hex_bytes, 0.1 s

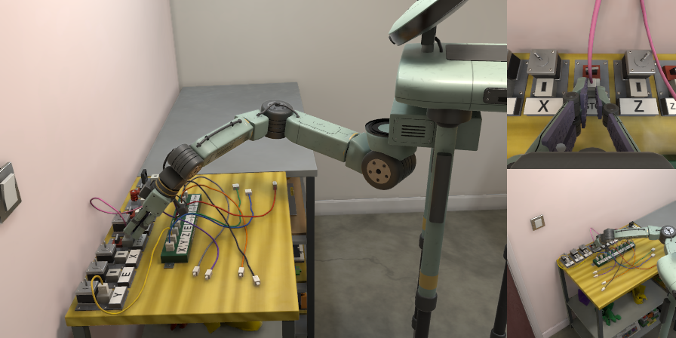R -350 702 1179, -64 77 2, 2 -1 100, 11. Base. Camera 754, -2 42 91, 100 5 0

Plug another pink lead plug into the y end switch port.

7F3800811800800800FFF800800800
